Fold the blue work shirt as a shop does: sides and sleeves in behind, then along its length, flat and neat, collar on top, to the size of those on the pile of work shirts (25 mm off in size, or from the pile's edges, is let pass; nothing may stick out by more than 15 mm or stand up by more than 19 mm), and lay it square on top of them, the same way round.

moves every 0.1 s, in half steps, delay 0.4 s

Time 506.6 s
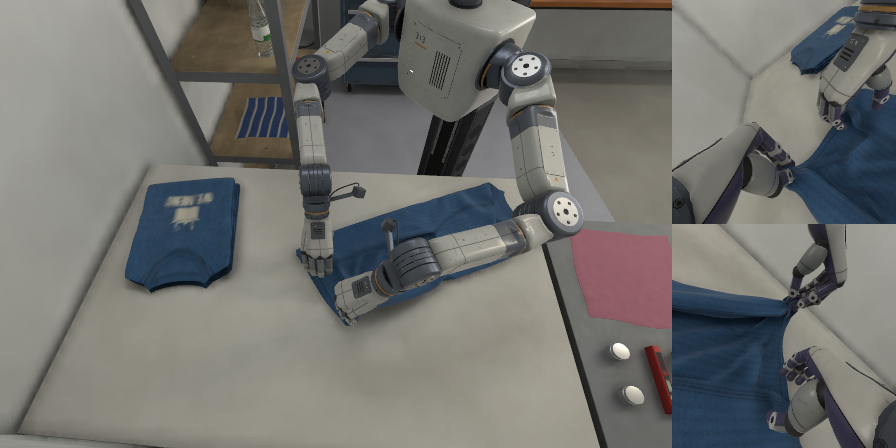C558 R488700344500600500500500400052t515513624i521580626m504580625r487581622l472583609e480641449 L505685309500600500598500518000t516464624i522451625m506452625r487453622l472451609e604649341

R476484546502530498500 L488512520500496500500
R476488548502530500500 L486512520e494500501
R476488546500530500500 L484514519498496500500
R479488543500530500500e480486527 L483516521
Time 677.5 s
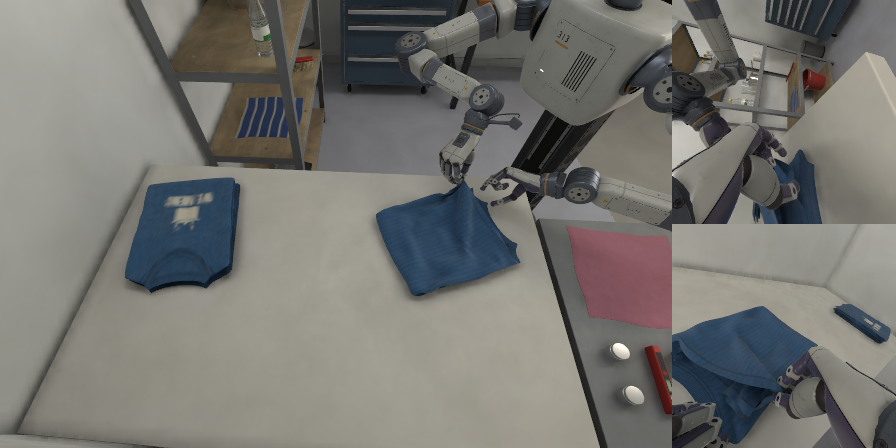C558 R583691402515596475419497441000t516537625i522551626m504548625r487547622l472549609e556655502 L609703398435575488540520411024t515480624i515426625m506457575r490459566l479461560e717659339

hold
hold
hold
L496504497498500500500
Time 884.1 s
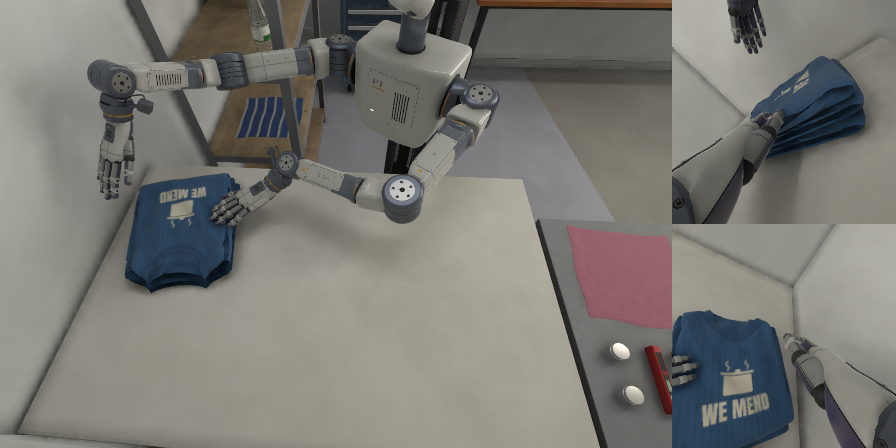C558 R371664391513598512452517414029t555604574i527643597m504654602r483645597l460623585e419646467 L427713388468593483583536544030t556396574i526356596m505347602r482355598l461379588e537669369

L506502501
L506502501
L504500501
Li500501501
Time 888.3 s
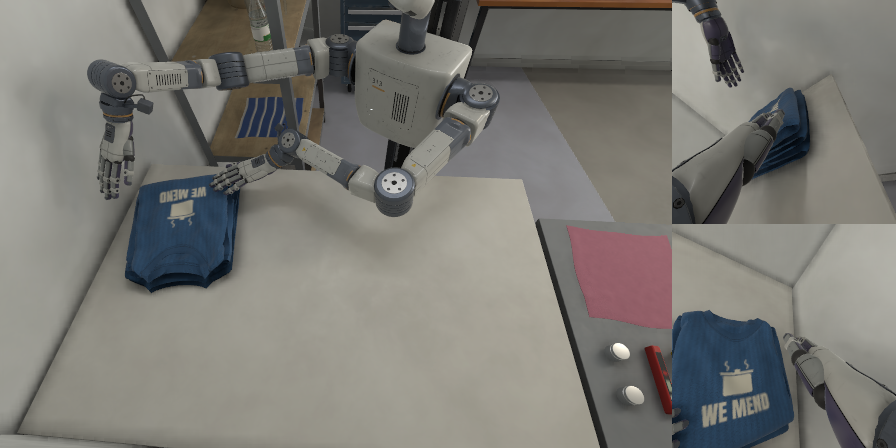C558 R371664391513598512452517414029t555604574i527643597m504654602r483645597l460623585e419646467 L425706412465593489589537526029t555396575i527357597m505346602r482355597l461379588e532668373

L498526502500502500500l500501501e503534507
L498532500l499498497e507546507
L500532500e505538507
L500524500
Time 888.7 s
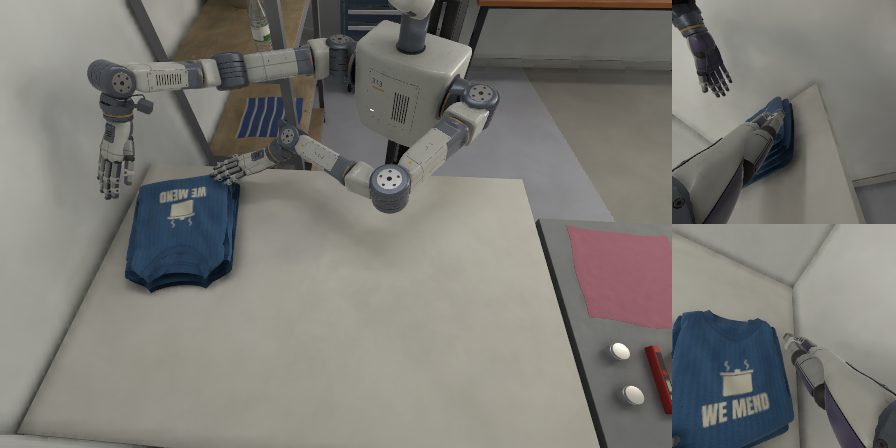C558 R371664391513598512452517414029t555604574i527643597m504654602r483645597l460623585e419646467 L424708419464593492591537520029t555396575i527357597m505346602r482355597l461379588e529667375

L500516500
Lm500501501
hold
Li499500500m500502502r500501501l500497496
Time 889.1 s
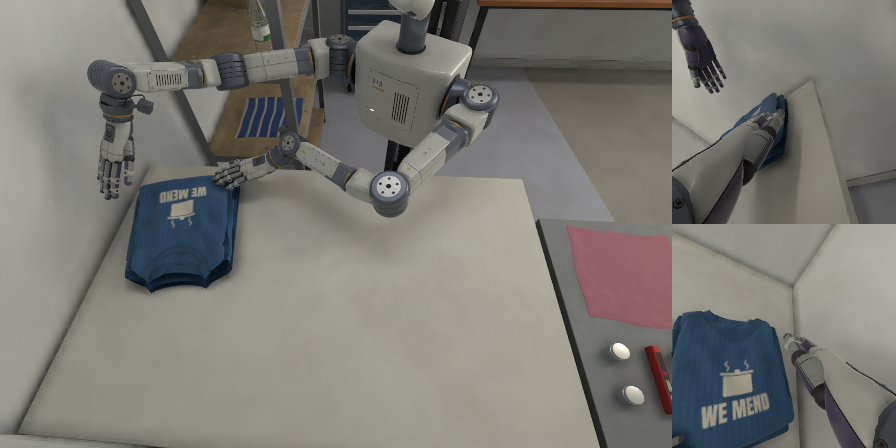C558 R371664391513598512452517414029t555604574i527643597m504654602r483645597l460623585e419646467 L423714419464593492591537519030t555396575i527357597m504346601r482355597l460379588e530675377

Ll500500499
L500510500m501503502l499497495
L500514500i500501501l500499498
L500514500m501503503r500501502l499496493
L500514500r500502502l500499496
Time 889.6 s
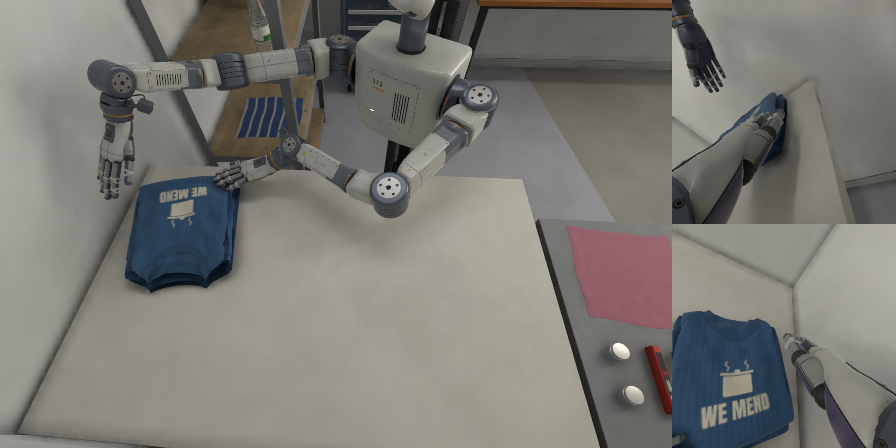C558 R371664391513598512452517414029t555604574i527643597m504654602r483645597l460623585e419646467 L423714419463593492591538519030t555396575i526356596m504346601r482355597l461379588e530676377

Li500502503m501504505l499498495
L500512498m501505506r501503503l499497493
L500514498l499498496
Li500503504m501505507r501503504l500501502
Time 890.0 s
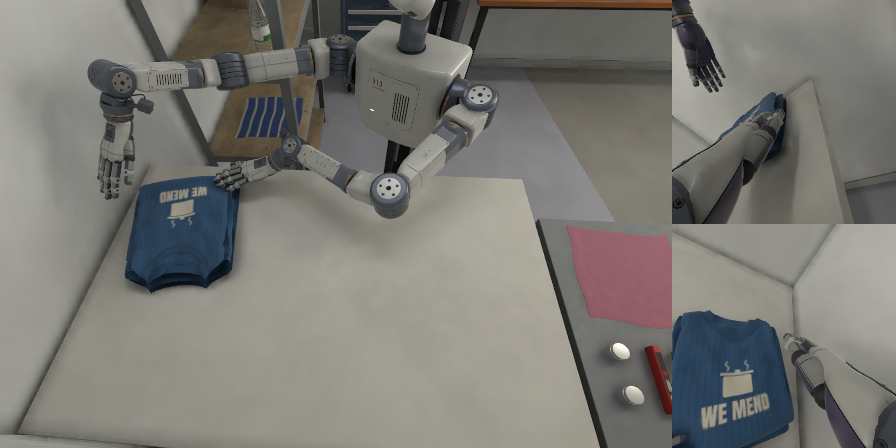C558 R372664391513598512452517414029t555604574i527643597m504654602r483645597l460623585e419646467 L423715419463592491590538519031t555396575i527355595m504345599r482354596l460377586e530677377

L500514500m501506508r500504505
Ll501502504
Li500502502m502507508r500505505l501502503
L500516498m502507508r501505505
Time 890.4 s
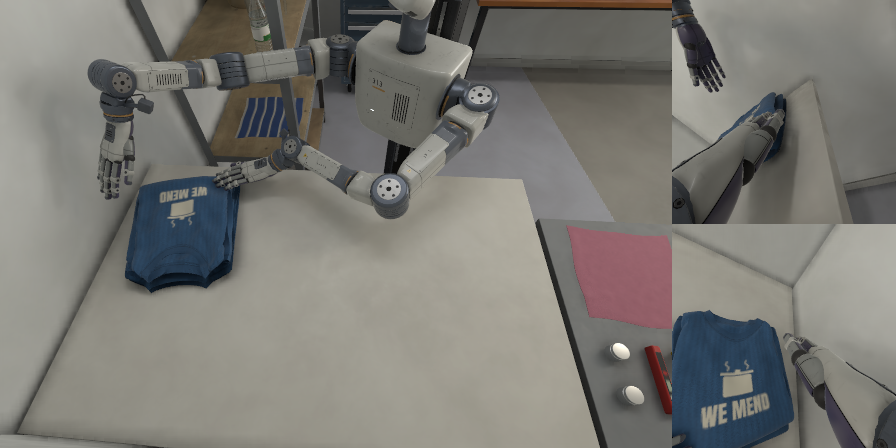C558 R372664391513598512452517414029t555604574i527643597m504654602r483645597l460623585e419646467 L423716419462592491590539519032t555396575i527355595m504344599r482353595l459375581e531678377

Li500502502m502508508r501505505l500500501
L500516500i499504504r501505506l500500501
Li499505504m502508509
Li499505504m502509509r500505506
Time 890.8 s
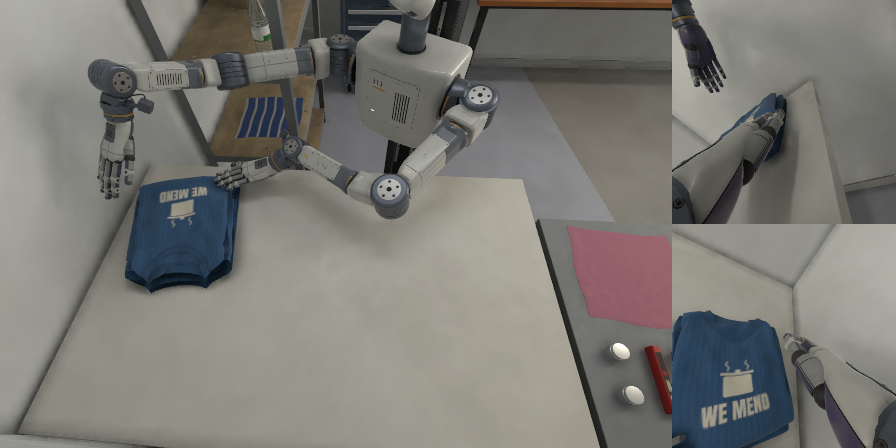C558 R372664391513598512452517414029t555604574i527643597m504654602r483645597l460623585e419646467 L423716419461592491590540519031t555396575i527355596m504345600r482354596l460377584e531678377

hold
Li499504505m502509509
L500512500
L502496500r501505506
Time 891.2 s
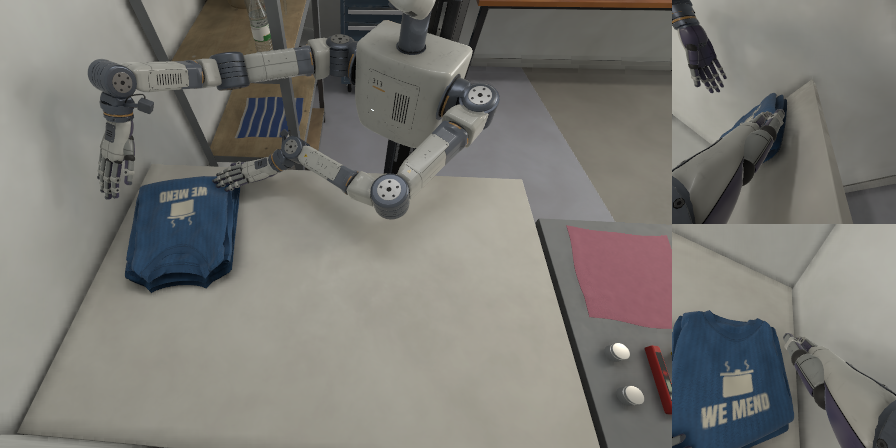C558 R372664391513598512452517414029t555604574i527643597m504654602r483645597l460623585e419646467 L423716419461592491590540519030t555396575i527357596m504345600r482354597l460377585e531678377

L502480500i499503504m502509509
L504470501
L506466501m501505505r500502502
L511472498502498498500i500498498m501501502r500498497
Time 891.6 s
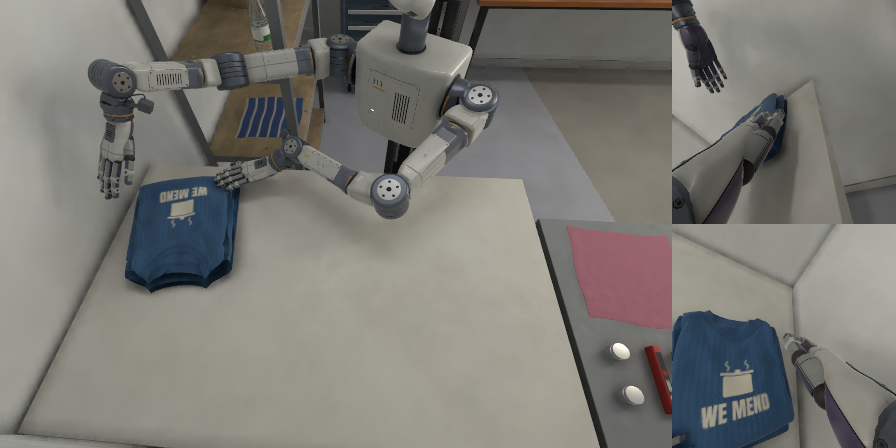C558 R372664391513598512452517414029t555604574i527643597m504654602r483645597l460623585e419646467 L423715419461592491590540519029t555396575i527357597m504346601r482355598l460377585e531678377

L518484493504494503500i501497497m499496497r499496495e511490486
L534494484505492505500i501497497m499494493e528504475
L552498474505490507500m499494494e544518466
L573500462506488509500r500499499e564524454
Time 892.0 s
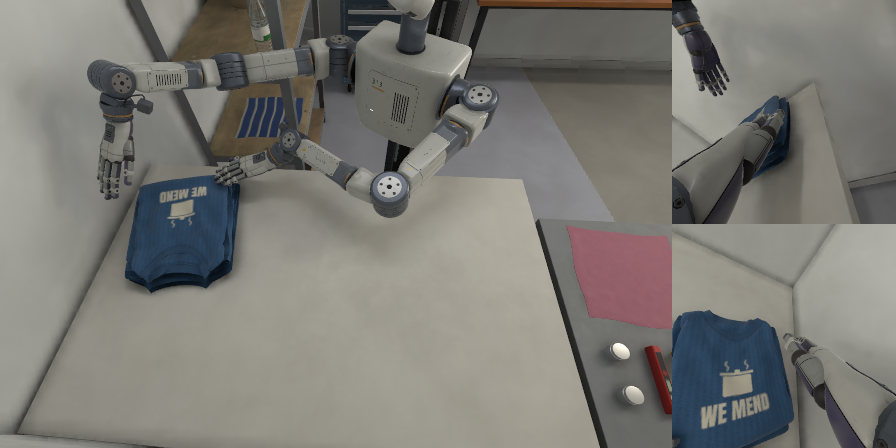C558 R371664391513598512452517414029t555604574i527643597m504654602r483645597l460623585e419646467 L424709419464593492591537519024t555396575i526360601m506354609r483360603l460377585e530674376

L583500454506488509500e575520450
L584502446507488507500m499500500
L579502443506488509500
L567506442506488509500
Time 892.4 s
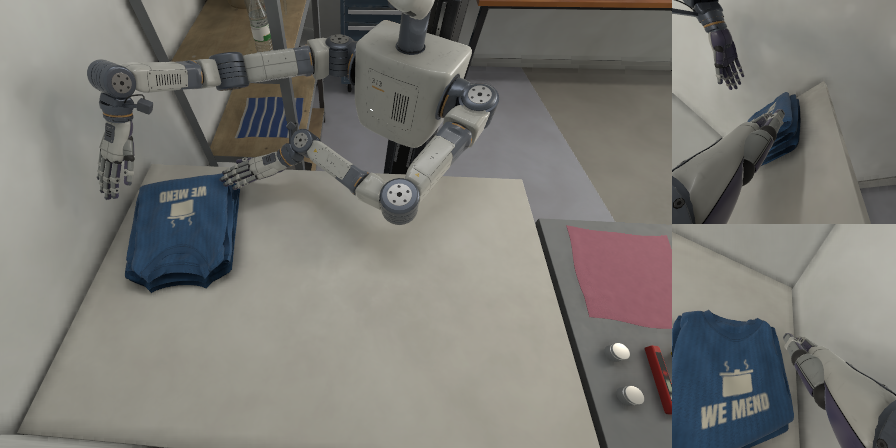C558 R371664391513598512452517414029t555604574i527643597m504654602r483645597l460623585e419646467 L433708415460591493587541527030t555396575i527356597m505347602r482356598l460377585e536675371

L552510445504490509500e573514474
L544516444503492507500
L538520444503492507500
L531520449503492507500
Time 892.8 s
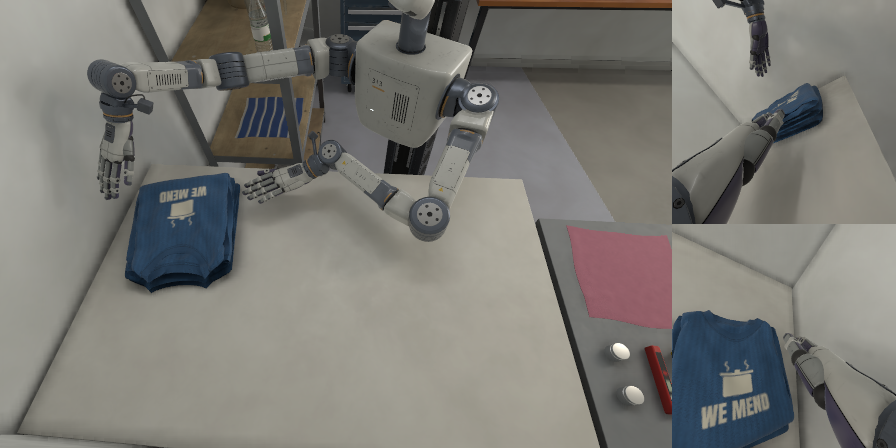C558 R371664391513598512452517414029t555604574i527643597m504654602r483645597l460623585e419646467 L450708403453588493581546537030t555396575i527356597m504346602r482355597l460377585e554681361

L526518452501494506500
L521518459501496504500e542506494
L516518462501496504500e533504497
L513516468501496504500e529506498
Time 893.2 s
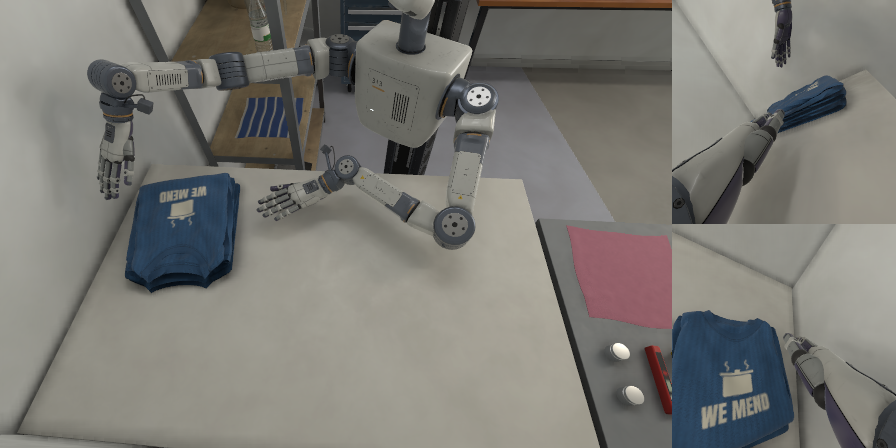C558 R371664391513598512452517414029t555604574i527643597m504654602r483645597l460623585e419646467 L459711391449585492576549543030t555396575i527356597m504346602r482355597l460377585e569684357

L509512473501496504500e522506500
L505506485
hold
hold
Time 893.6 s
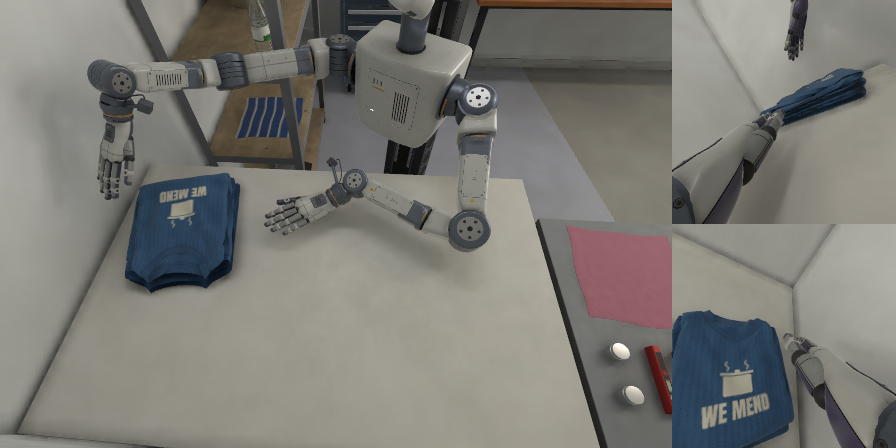C558 R371664391513598512452517414029t555604574i527643597m504654602r483645597l460623585e419646467 L463715382446584491572552546030t555396575i527356597m504346602r482355597l460377585e579686356

L496494511500500498500
L491488525498502498500
L486484530496504497500
L483484533497504495500
